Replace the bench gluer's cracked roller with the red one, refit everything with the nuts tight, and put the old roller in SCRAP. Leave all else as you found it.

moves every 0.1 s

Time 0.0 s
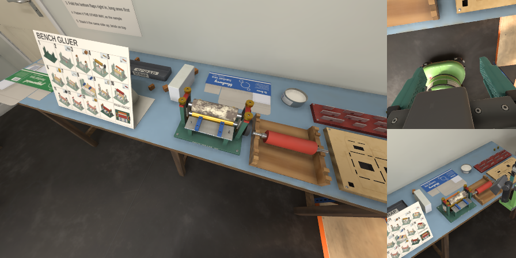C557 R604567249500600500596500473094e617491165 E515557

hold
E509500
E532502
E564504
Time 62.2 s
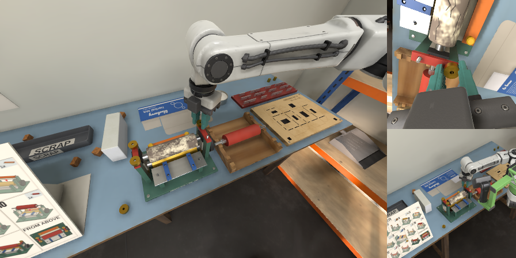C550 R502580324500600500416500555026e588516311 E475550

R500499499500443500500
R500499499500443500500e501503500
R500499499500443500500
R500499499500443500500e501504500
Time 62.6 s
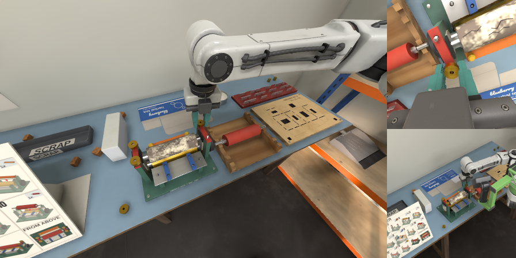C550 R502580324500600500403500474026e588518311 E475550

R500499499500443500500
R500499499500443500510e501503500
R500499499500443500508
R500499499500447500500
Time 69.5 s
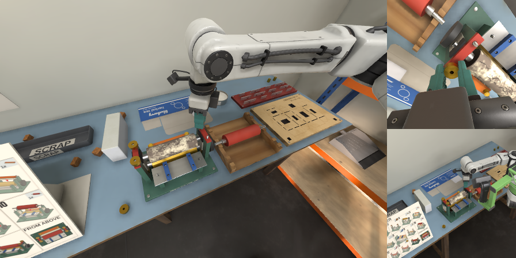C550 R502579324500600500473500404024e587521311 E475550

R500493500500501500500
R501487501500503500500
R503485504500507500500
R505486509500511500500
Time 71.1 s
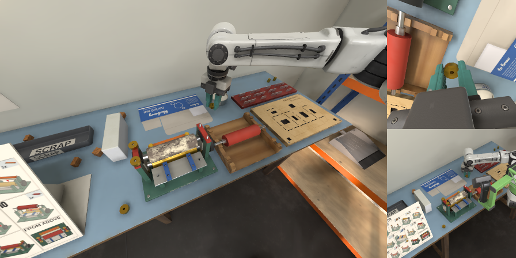C550 R517587355500600500425500567024e590522310 E475550

R511519524500553500500e496510502
R511518524501553500500e495513503
R511519524501553500500e493512504
R511520524500553500500e493511503
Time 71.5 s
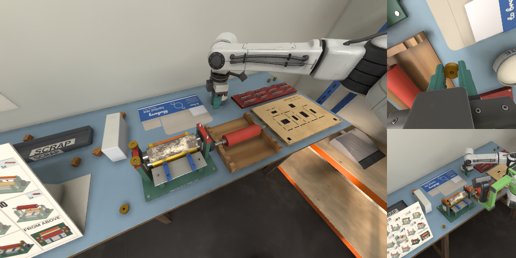C550 R522595366500600500494500600024e588526311 E475550

R511521523500553500500
R510521522500553500500
R509520521501550500500e489512504
R509519519501545500500e489510504
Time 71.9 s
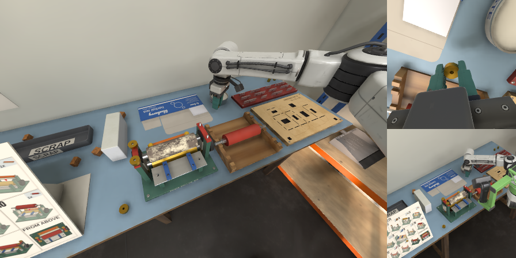C550 R526604375500600500565500576024e584532313 E475550

R507516516501535500500e491511502
R506515512500526500500e492511502
R505514511500518500500e492509502
R504515509500512500500e493509501
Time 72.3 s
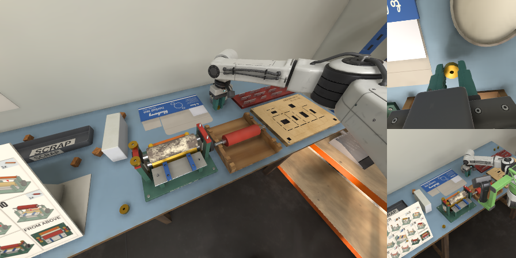C550 R529611381500600500590500543024e580537314 E475550

R503515506501507500500e496508500
R501512502501503500512
R500507500500500500500
hold
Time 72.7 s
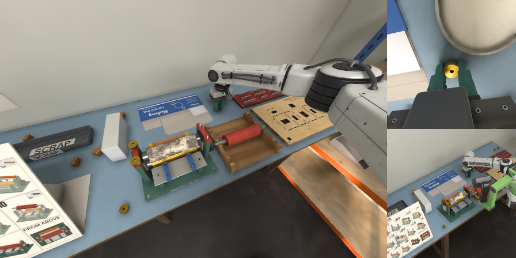C550 R530616383500600500593500537024e578539314 E475550

hold
hold
hold
hold
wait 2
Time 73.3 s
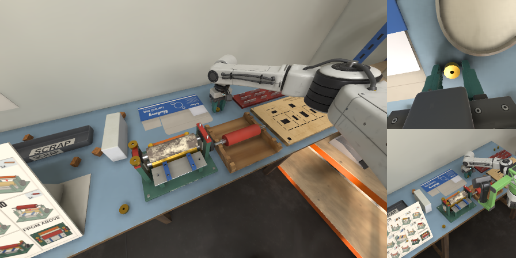C550 R530616383500600500593500537036e578539314 E475550

hold
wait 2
R500490499
R499480497500500500492
R496470488
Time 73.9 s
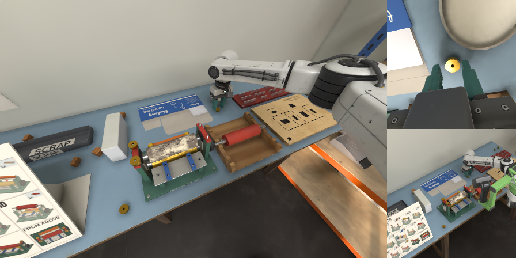C550 R529611382500600500593500537036e579537314 E475550

R491464476
R488461466e520475495
R486461460e520474494
R484463456e517476493
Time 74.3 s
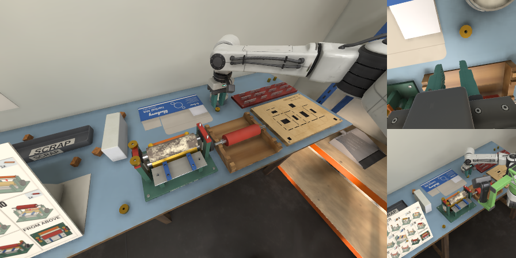C550 R524595367500600501593500537028e588528311 E475550

R483465454e513477494
R483467453e511480494
R483468452e507478495
R482471450
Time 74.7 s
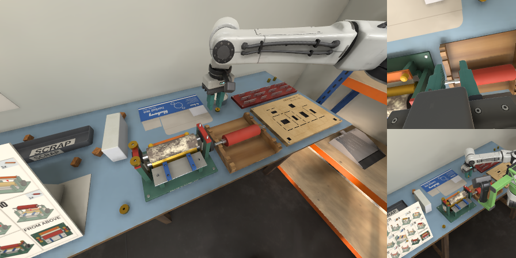C550 R516581347500600501593500537028e593518308 E475550

R481473449
R481478448
R480484448
R482497453e493492502
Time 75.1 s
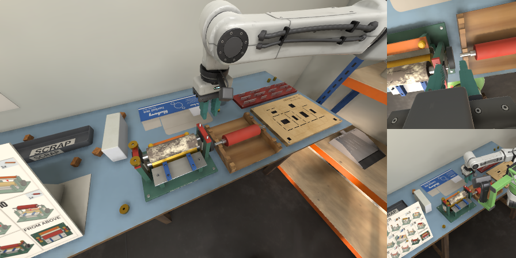C550 R508573326500600501593500537028e593512308 E475550

R485510462
R491518476
R496520489
R499519497
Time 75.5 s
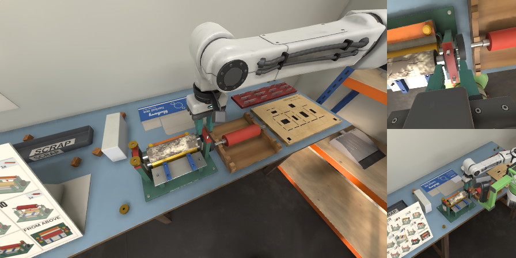C550 R505580317500600500593500537028e590514309 E475550

R500514500500499500472
R500508500
hold
hold
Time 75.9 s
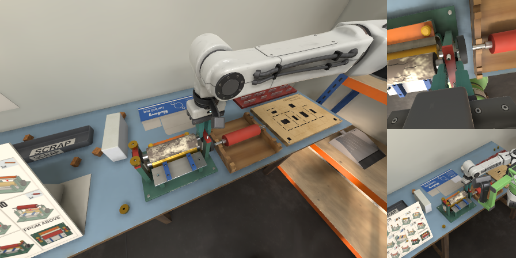C550 R505583317500600500593500538016e590517310 E475550

hold
hold
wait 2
R500492500
R500484500
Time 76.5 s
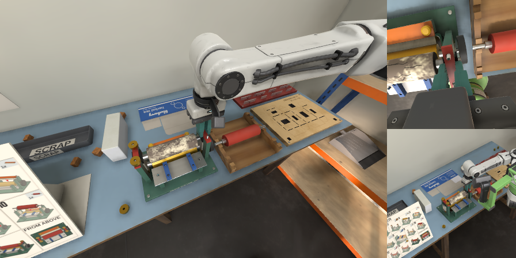C550 R505582317500600500593500538015e590516309 E475550

R502479502
R505479507e503486496
R512484520e510491494
R520493532e514498493
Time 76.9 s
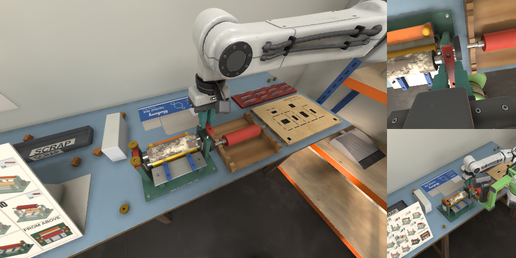C550 R507574321500600501593500538015e592511308 E475550

R527503541e516506493
R530510545500501500500e514510494
R530516547e513514495
R529518546e509515497
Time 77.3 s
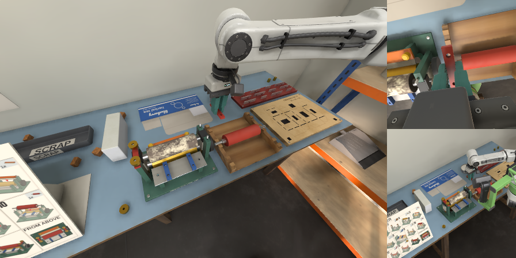C550 R520578340500600500593500537015e598515305 E475550

R529521545e505515499
R529523544e501515501
R528525544e500516501
R527527543e495517504
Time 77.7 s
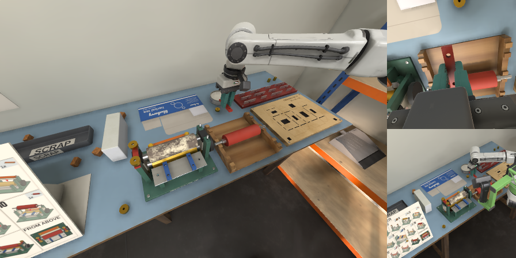C550 R532588358500600499593500537015e599522305 E475550

R526529542e493519505
R525531540
R524536537
R520538534
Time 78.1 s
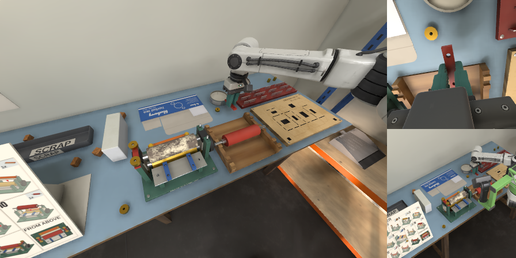C550 R543602375500600499593500537015e595531308 E475550

R514536525e485520505
R508531514e488515505
R503523506
R501516502501500500513
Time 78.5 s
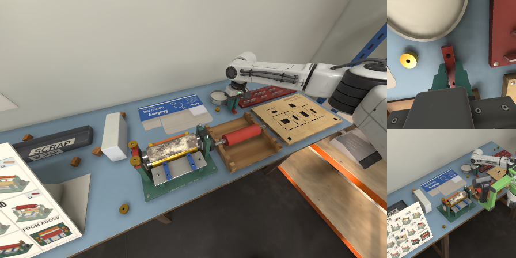C550 R548615382500600500593500537015e590538309 E475550

R500507500
R499502500500500500500
hold
hold
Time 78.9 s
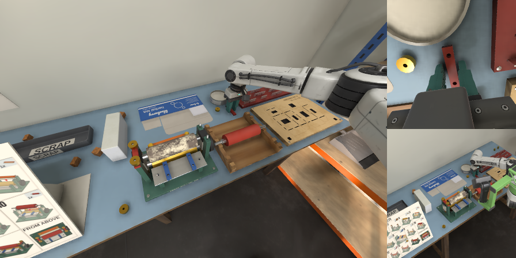C550 R548617383500600500593500537028e590540309 E475550

hold
hold
hold
R500492499
R498483497500500500504
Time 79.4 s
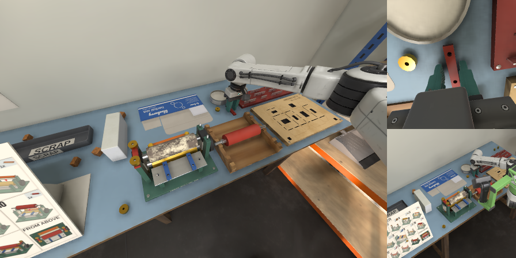C550 R548615382500600500593500537028e590539309 E475550

R494472490
R488465481e513478496
R483459473e515474494
R480457469e514473494
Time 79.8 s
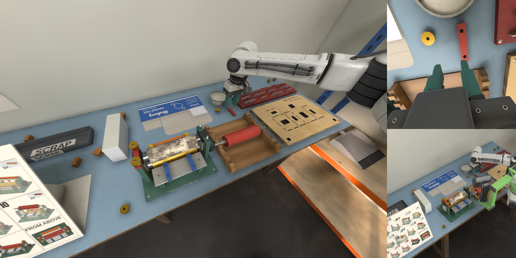C550 R542601374500600501593500537032e595533308 E475550

R478457466
R478458464
R477456464e506473495
R476459463e503474496
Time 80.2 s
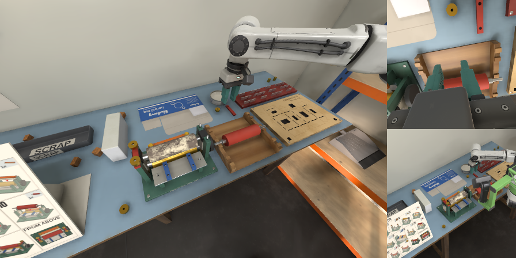C550 R532582359500600501593499537032e599520305 E475550

R475461461e500475497
R474463459e498475497
R473466458e495476498
R471470457e492479500
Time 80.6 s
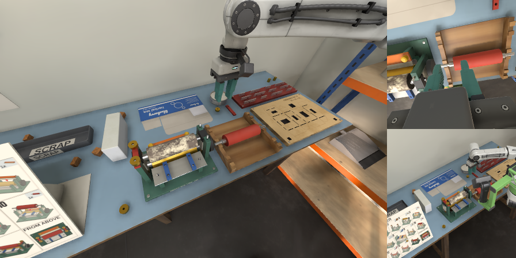C550 R521566342500600501593499537032e599509304 E475550

R469476454e489482502
R469485453e488485503
R472504456e486495506
R475522462e485505509
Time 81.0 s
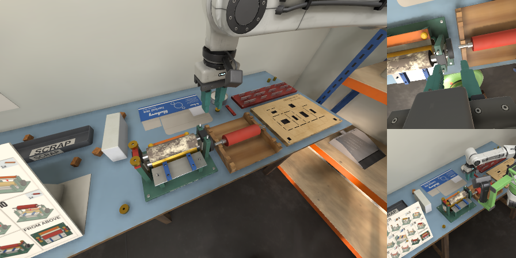C550 R509564323501600501593499537032e594504305 E475550

R482538474
R490545485
R496539493
R498528497
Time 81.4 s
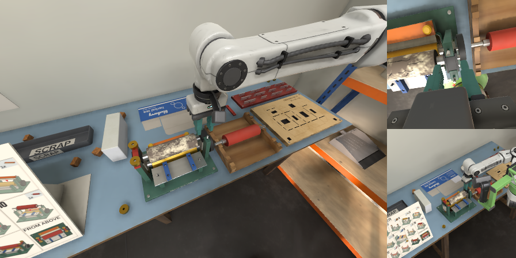C550 R505581317500600500593500537032e590512309 E475550

R500519500
R500514500500499500468
R500507500
R500502500
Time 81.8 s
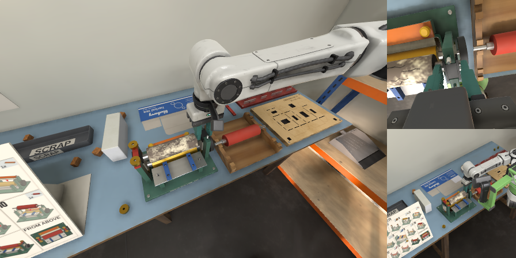C550 R505586317500600500593500538032e590517310 E475550

hold
hold
hold
hold
hold
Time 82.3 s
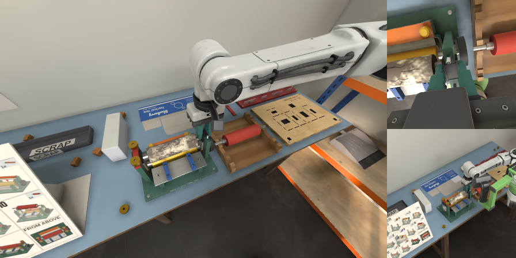C550 R505586317500600500593500538024e590517310 E475550

R500492500e500492499
R500485500e502488498
R501479501e502486497
R502478504
